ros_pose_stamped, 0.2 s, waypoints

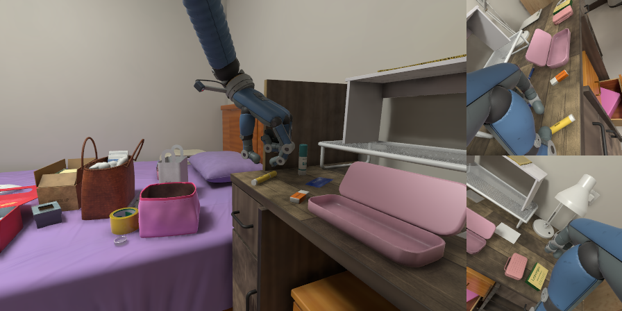R 597 65 1030, 0 0 -100, 100 0 0, 154, tips 26 -17 196, 37 167 199, 7 168 200, -22 168 194. L 717 684 802, 9 5 -99, -51 86 0, 16, tips 29 -45 176, 31 -104 179, 11 -70 120, -18 -65 107. Camera 403 134 941, 36 92 -18, 93 -36 -1
right_pose: {position: {x: 0.5970, y: 0.0648, z: 1.0296}, orientation: {x: -0.707, y: -0.707, z: 0.001, w: 0.000}}
right_gripper: {position: 0.1536}
right_thumb: {thumb_x: 0.0263, thumb_y: -0.0173, thumb_z: 0.1964}
right_index: {index_x: 0.0371, index_y: 0.1670, index_z: 0.1985}
right_middle: {middle_x: 0.0070, middle_y: 0.1678, middle_z: 0.1996}
right_ring: {ring_x: -0.0221, ring_y: 0.1684, ring_z: 0.1937}
left_pose: {position: {x: 0.7173, y: 0.6842, z: 0.8019}, orientation: {x: -0.262, y: 0.964, z: 0.012, w: 0.051}}
left_gripper: {position: 0.0159}
left_thumb: {thumb_x: 0.0292, thumb_y: -0.0453, thumb_z: 0.1763}
left_index: {index_x: 0.0311, index_y: -0.1044, index_z: 0.1786}
left_middle: {middle_x: 0.0107, middle_y: -0.0698, middle_z: 0.1197}
left_ring: {ring_x: -0.0183, ring_y: -0.0646, ring_z: 0.1067}

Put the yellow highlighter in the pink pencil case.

right_pose: {position: {x: 0.5973, y: 0.0652, z: 1.0293}, orientation: {x: -0.707, y: -0.707, z: 0.002, w: 0.000}}
left_pose: {position: {x: 0.7174, y: 0.6843, z: 0.8002}, orientation: {x: -0.263, y: 0.963, z: 0.012, w: 0.051}}
left_thumb: {thumb_x: 0.0291, thumb_y: -0.0456, thumb_z: 0.1762}
left_index: {index_x: 0.0310, index_y: -0.1044, index_z: 0.1786}
left_middle: {middle_x: 0.0106, middle_y: -0.0698, middle_z: 0.1196}
left_ring: {ring_x: -0.0183, ring_y: -0.0644, ring_z: 0.1073}
